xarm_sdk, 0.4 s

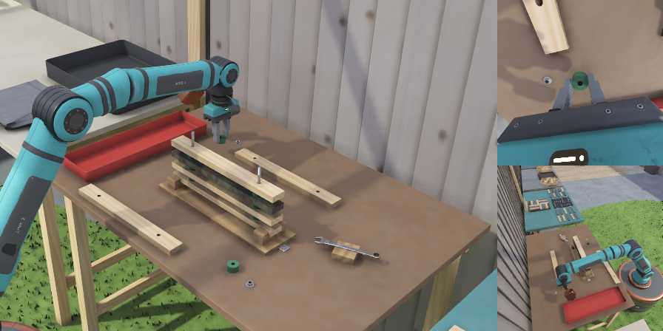R 939 -181 57, -1 0 -100, -98 21 1, 29. Camera -587 -1222 1052, 73 45 -51, 54 -84 3
arm.set_servo_cartesian([938.9, -180.9, 56.8, 179.6, -0.1, -102.4])
arm.set_gripper_position(224)

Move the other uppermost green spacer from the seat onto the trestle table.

arm.set_servo_cartesian([951.0, -177.3, 21.9, 179.9, 0.0, -102.3])
arm.set_gripper_position(154)
